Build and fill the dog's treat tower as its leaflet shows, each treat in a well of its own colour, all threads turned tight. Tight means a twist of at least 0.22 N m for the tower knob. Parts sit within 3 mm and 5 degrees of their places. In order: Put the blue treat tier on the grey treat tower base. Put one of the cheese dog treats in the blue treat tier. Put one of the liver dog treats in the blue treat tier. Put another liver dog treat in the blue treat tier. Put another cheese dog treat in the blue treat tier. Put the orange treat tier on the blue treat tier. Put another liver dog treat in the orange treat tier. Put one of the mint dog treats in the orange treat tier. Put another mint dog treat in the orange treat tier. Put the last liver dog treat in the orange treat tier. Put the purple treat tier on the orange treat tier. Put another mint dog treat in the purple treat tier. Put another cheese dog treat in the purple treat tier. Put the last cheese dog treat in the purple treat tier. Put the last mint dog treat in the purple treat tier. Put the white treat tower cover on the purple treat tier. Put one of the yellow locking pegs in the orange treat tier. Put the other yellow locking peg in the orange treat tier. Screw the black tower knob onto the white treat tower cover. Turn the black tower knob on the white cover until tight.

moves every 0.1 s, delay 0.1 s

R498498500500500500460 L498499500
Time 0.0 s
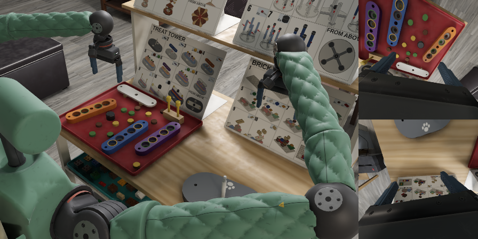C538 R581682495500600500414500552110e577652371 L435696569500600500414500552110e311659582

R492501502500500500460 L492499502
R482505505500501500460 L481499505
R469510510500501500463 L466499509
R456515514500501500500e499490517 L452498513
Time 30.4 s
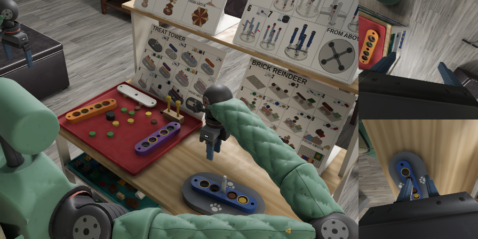C538 R531716484500600499557501582035e583670367 L343696596500600500414500552110e243695541

R470512545501505500500e500471562
R471513545501504501500e497475563
R471513546501504501500e494477565
R471512545501505500500e492481564
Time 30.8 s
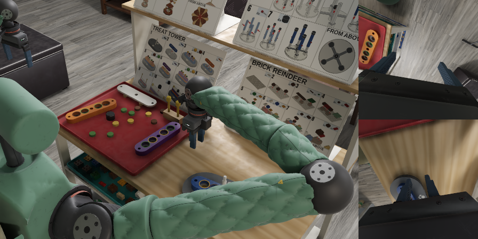C538 R518721503500600499562501578035e582657392 L342696596500600500414500552110e243695541

R470512545501505500500e489484566
R471512545501505500500e487488565
R471512546501505501500e485491564
R471512545501504501500e483494562
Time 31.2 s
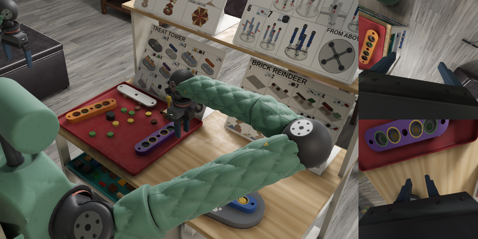C538 R505726523501600499568500574035e577649418 L342696596500600500414500552110e243695541

R471513544501504500500e481497561
R471513544501505500500e479499560
R471512546501505500500e477501559
R472511544501504500500e476503556
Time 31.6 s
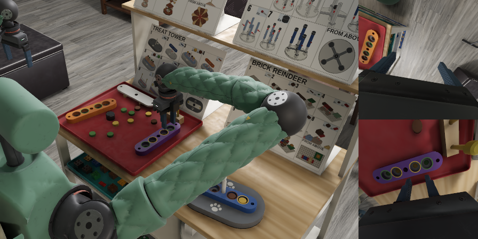C538 R493732542500600499573500569035e569646443 L342696596500600500414500552110e243695541

R472511543501504501500e475505553
R474511541501504501500
R480508531501504500500
R487505520
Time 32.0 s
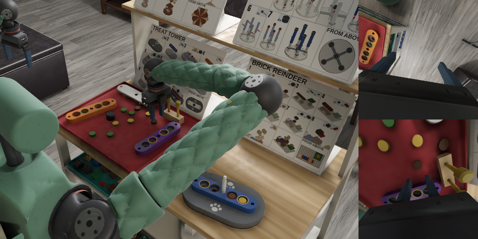C538 R481737560500600499577501564035e558646464 L342696596500600500414500552110e243695541

R494502509
hold
hold
hold
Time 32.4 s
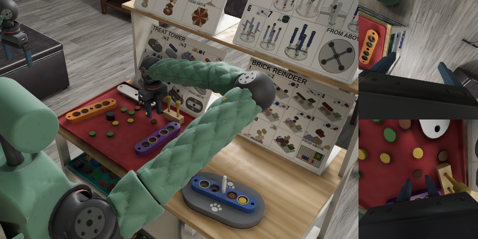C538 R479738564500600500577500563035e555647469 L343696596500600500414500552110e243695541

R500507500
R499516501
R500519500
R501516499
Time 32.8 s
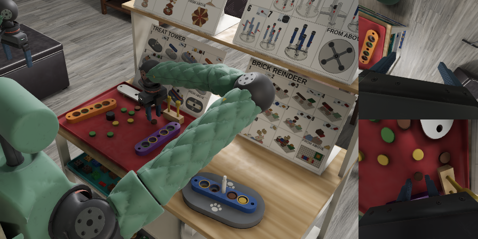C538 R478742565500600500577500563035e555649471 L342696596500600500414500552110e243695541

R500508498
hold
R500498499
R501498499500500500484
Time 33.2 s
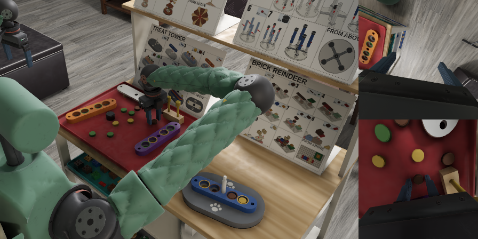C538 R478746565500600500577500563035e555651472 L342696596500600500414500552110e243695541

hold
R500499499
hold
hold
hold
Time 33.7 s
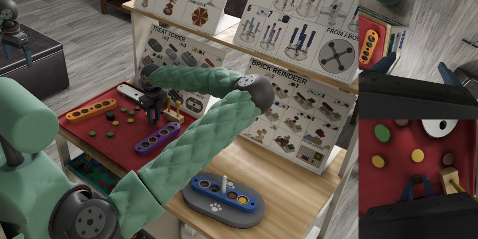C538 R479746565500600500577500563025e555651472 L342696596500600500414500552110e243695541

R501487497e498495500
R503476493e500491494
R511469480e508488480
R519472465e516491467
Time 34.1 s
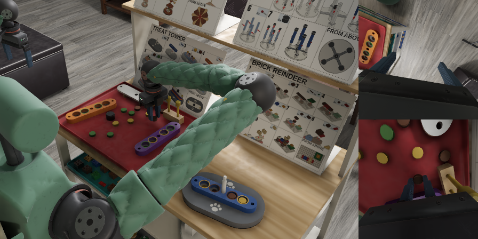C538 R479740563500600500577500563025e556648470 L342696596500600500414500552110e243695541

R525477455500499500500e522493457
R526485451e524499455
R527491450499499500500e523502454
R528495449499499500500e523505452
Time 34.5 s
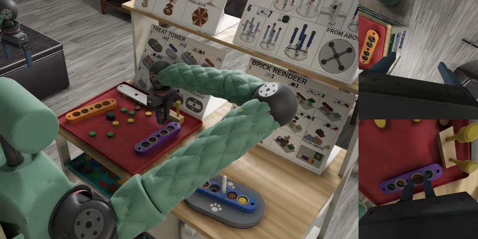C538 R490731544500600501577500564025e565645451 L343696595500600500414500552110e243695541

R528497448e522508449
R529497447500499500500e521511446
R528499447e519514445
R528499447499499500500e517516445
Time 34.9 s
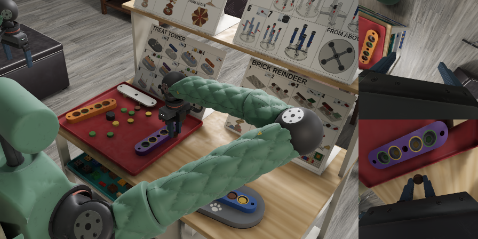C538 R502730523500600501576499565025e575647427 L342696596500600500414500552110e243695541

R529499447499499500500e515519442
R529499448499499500500e513522441
R528499447499498500500e511527438
R528499447e507529437
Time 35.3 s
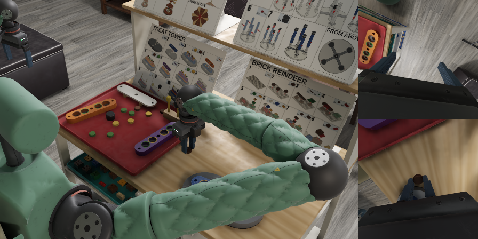C538 R514730501500600500575500566025e581655400 L342696596500600500414500552110e243695541

R528499448e503531438
R528499449499499500500e500536439
R528500449e497541438
R526500452500499499500e494544443
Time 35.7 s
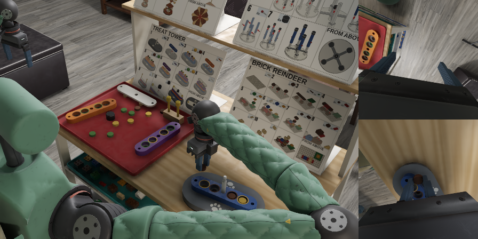C538 R525730480499600500573500568025e583670371 L342696596500600500414500552110e243695541

R521499463e493534458
R514499475
R507500488499500500500
R503499496
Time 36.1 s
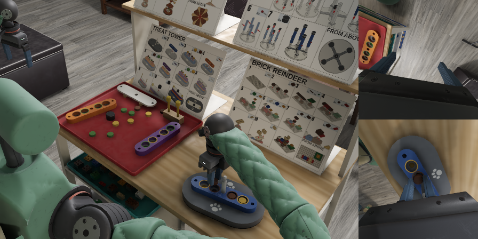C538 R533730466500600501573500568025e581685350 L343696595500600500414500551110e243695541

hold
hold
R500506498
R500513497
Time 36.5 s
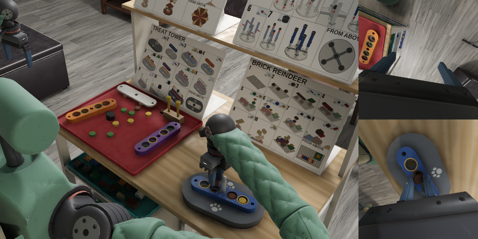C538 R534730466500600500573500568025e580686349 L343696596500600500414500552110e243695541

R500515497
R500513498500500500510
R500508499
hold
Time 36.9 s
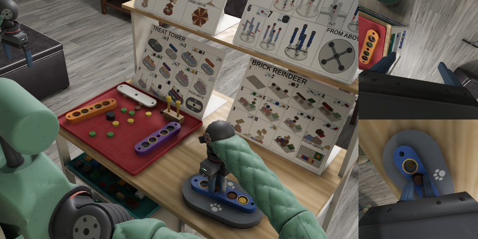C538 R534737465500600500573500568030e580689348 L343696596500600500414500552110e243695541

hold
R500497499
R499492500
R497487502
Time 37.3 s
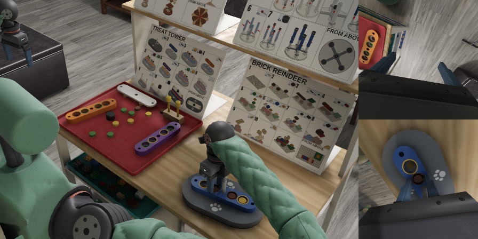C538 R534736465500600500573500568035e580689348 L343696596500600500414500552110e243695541

R489487512
R481490524e508465537
R473495534e508455553
R468497540e506453563
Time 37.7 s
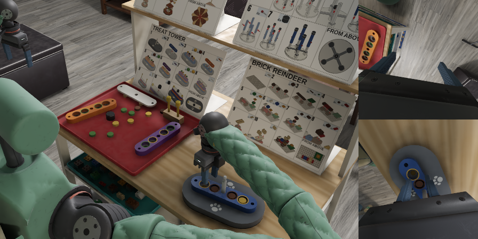C538 R528732473500600500573500568035e582681357 L343696595499600500414500552110e243695541

R466499542e503457568
R466500542e499461570
R466500542e496466570
R467500541e493471568
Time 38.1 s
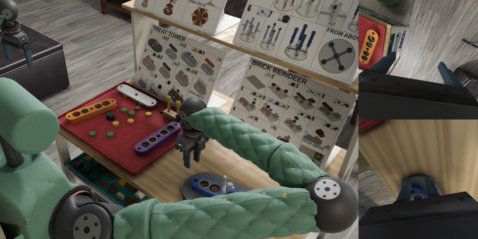C538 R514732490500600499573500568035e583662384 L343696596500600500414500552110e243695541

R466500542e490475569
R467500542e487479567
R466501543e484482567
R467500541e482486563
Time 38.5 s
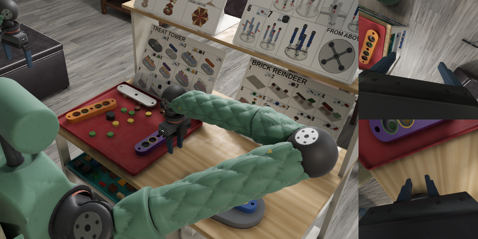C538 R499733509500600499573500568035e579650412 L342696596500600500414500552110e243695541

R467500541e480488561
R467500542e478491561
R467500541e477494558
R467500541e475496556
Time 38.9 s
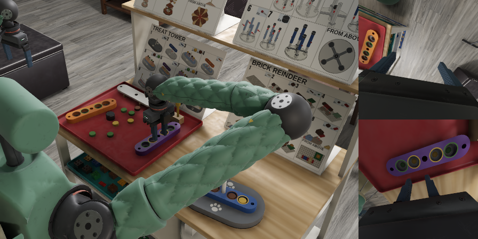C538 R484733527500600499573500568035e570644437 L342696596500600500414500552110e243695541

R467500542e473498555
R468500541e472500552
R467501541e471503551
R467502541e469505550
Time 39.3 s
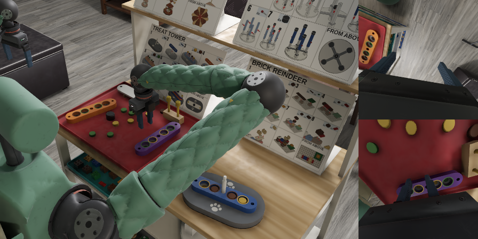C538 R470734546500600499573500568035e558641459 L342696596500600500414500552110e243695541

R469503540e469506547
R471504537e470508543
R478505527
R487505516
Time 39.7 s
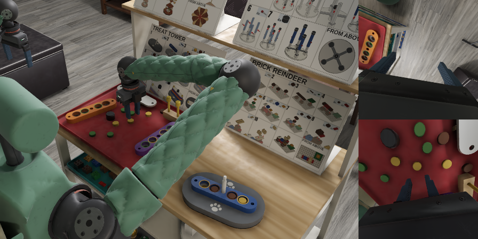C538 R457736562500600499573500568035e546643478 L342696596500600500414500552110e243695541

R494503507
hold
hold
hold
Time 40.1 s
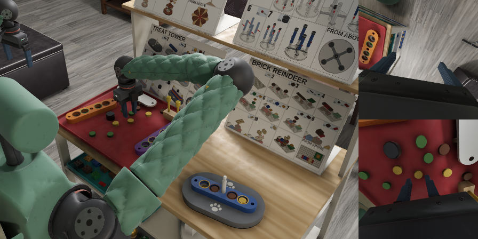C538 R454738565500600500573500568035e542644482 L343696596500600500414500552110e243695542

hold
hold
R501498499
hold
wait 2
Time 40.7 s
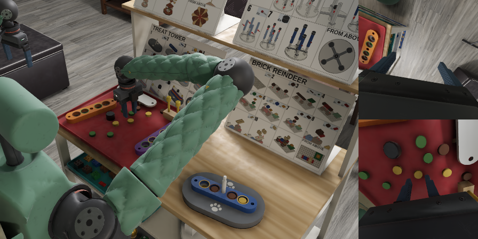C538 R454738565500600500573500568035e542644482 L342696596500600500414500552110e243695541

R501507499
R501516499
R500519498
R500515498
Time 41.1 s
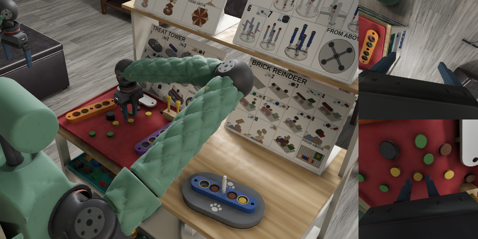C538 R454742566500600500573500568035e543646483 L342696596500600500414500552110e243695542

R500509499
hold
hold
R500498498500500500485
hold
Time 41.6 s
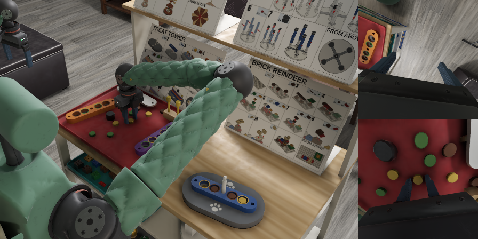C538 R454746566500600500573500568035e543648485 L342696596500600500414500552110e243695541

R501498499
hold
hold
hold
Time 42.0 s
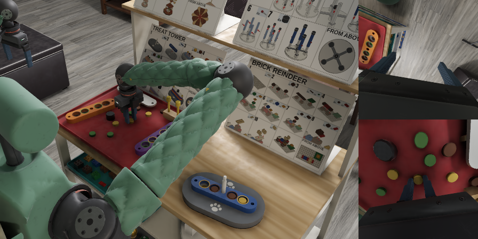C538 R454746566500600500573500568025e543648485 L342696596500600500414500552110e243695541

R500499499500500500494
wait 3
R501489497
R504481493e500492495
R513477482
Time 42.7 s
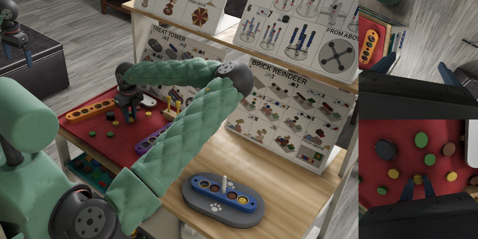C538 R455743565500600500573500568025e543648484 L342696596500600500414500552110e243695541

R522479469
R529483460
R532487457e527496461
R533490455e527497458
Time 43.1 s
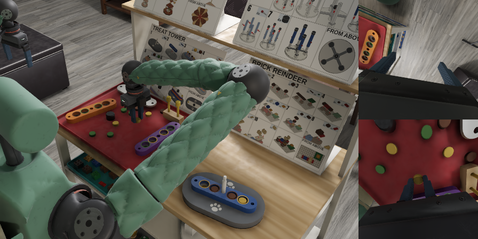C538 R465736552500600500573500568025e551643471 L343696595500600500414500552110e243695542

R532492455e526500457
R532494454e526503455
R532494454e526506453
R533495455e524508452
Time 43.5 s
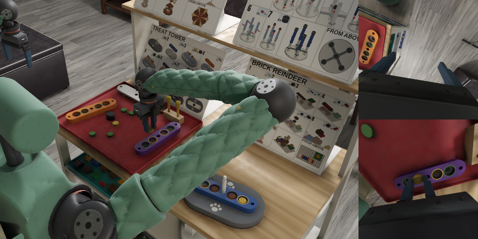C538 R478733533500600500573500568025e563642450 L342696596500600500414500552110e243695541

R533495455e523509449
R534495454e522512446
R533495454e521514444
R533495454e519517442
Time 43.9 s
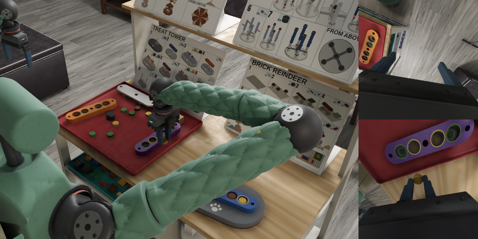C538 R492731514500600500573500568025e574645427 L343696596500600500414500552110e243695541

R533495454e515519442
R534495454e513522438
R533496455e510525439
R533496454e508530437
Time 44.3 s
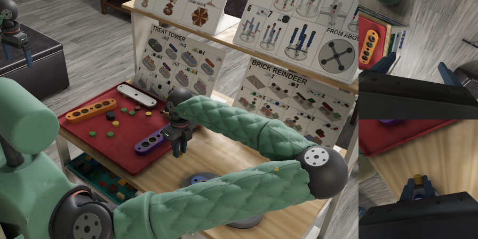C538 R506730496500600500573500568025e581653399 L342696595500600500414500552110e243695541

R534496454e506536436
R532498457e502536441
R530500459e498536445
R523502468
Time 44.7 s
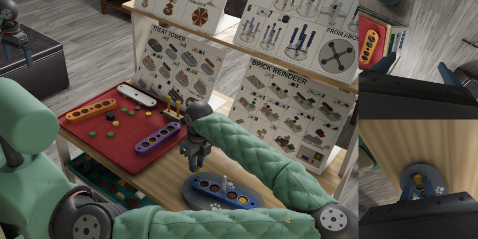C538 R520729477500600500573500568025e583668371 L343696595500600500414500552110e243695541

R516504479
R508503490
hold
hold
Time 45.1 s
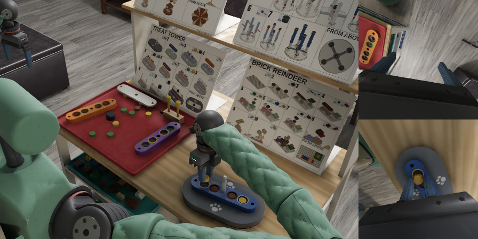C538 R526730470500600500573500568025e582679357 L343696596500600500414500552110e243695541

hold
R499505499
R499512500
R500515500
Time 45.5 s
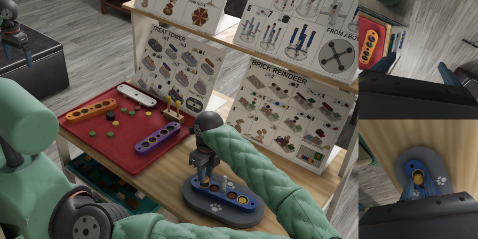C538 R525732470500600499573500568025e582679357 L342696596500600500414500552110e243695541

R500513499501500500510
R500507498501500500509
hold
R500499499
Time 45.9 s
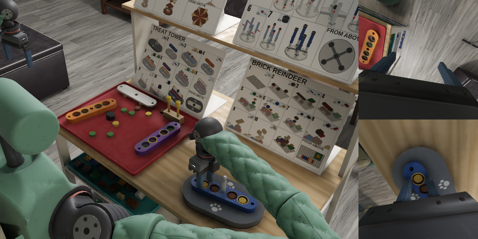C538 R525737470500600500573500568034e582681357 L343696596500600500414500552110e243695541

R500498499
R500492500
R498485501500499500500
R491486508500496500500e501480519
R482491517500493500500e503470533
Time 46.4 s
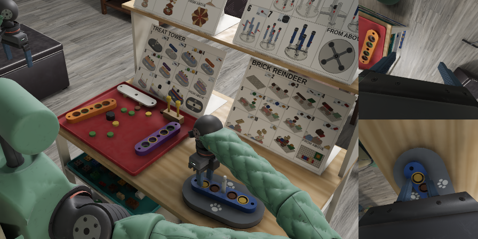C538 R525734470500600500573500569034e582680358 L343696596500600500414500552110e243695541

R471496528500490500500e504463551
R463498536500487500500e502459567
R459500539500485500500e499460573
R458499540500485500534e496464575
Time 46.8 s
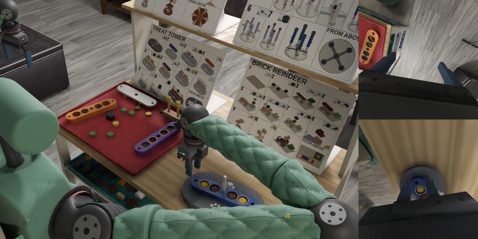C538 R514732481500600500562500578034e583665377 L343696596499600500414500552110e243695541

R459500539500485501500e492470573
R458500540501484501500e488474574
R458500540501484501500e485479573
R458500540501485501500e482484572
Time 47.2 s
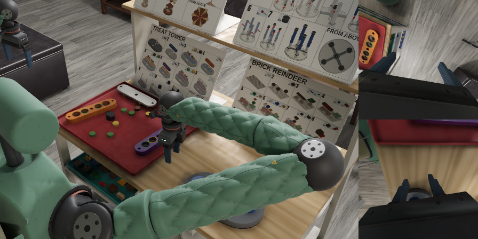C538 R496732499500600499543501590061e579651408 L342696596500600500414500552110e243695541

R459500540501485500500e479488570
R459500540501485500500e477492568
R459500540501485501500e475495564
R459500540500485501500e473498563
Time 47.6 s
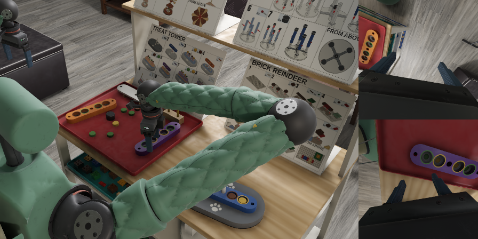C538 R478733516501600500522500598068e570644437 L342696596500600500414500552110e243695541

R458500540500485501500e470501562
R458500541501485500500e469503559
R459500540501485500500e468505556
R460500539501485501500e468507552
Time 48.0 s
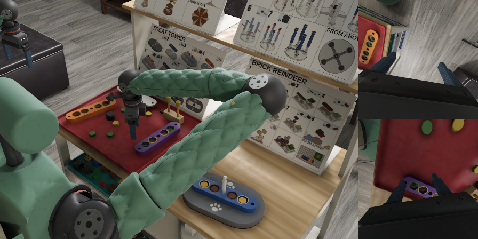C538 R460733534501600499500501600068e558643462 L342696596500600500414500552110e243695541

R460499540501485501500e466509550
R460500539501485500500e465512549
R460500540501485500500e463513547
R459500540501485500500e461514545
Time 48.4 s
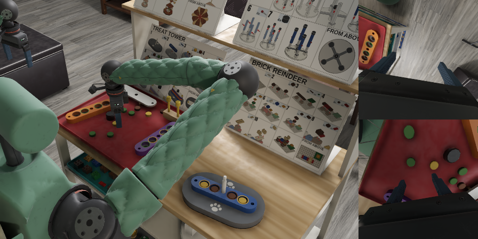C538 R443734551500600499478501598068e543645482 L342696596500600500414500552110e243695541

R460500539501485500500e461515542
R459499539501485501500e459516541
R461499538501486501500e459517538
R463500537501486500500e459518535
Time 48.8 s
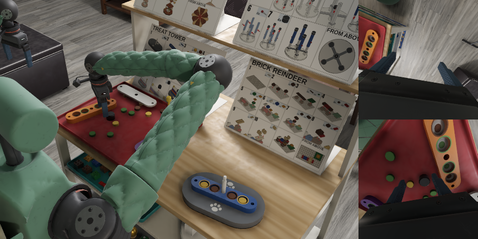C538 R425734568500600499457501590068e527650499 L342696596500600500414500552110e243695542

R471500529501489500500e466515527
R481499518501493500500
R492498508501496500500
hold
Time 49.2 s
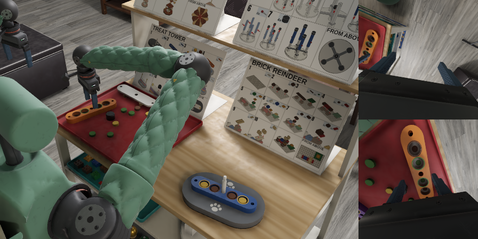C538 R412735581500600500443501582068e514654509 L342696596500600500414500552110e243695542

R501498499
hold
R500500499
R500509499
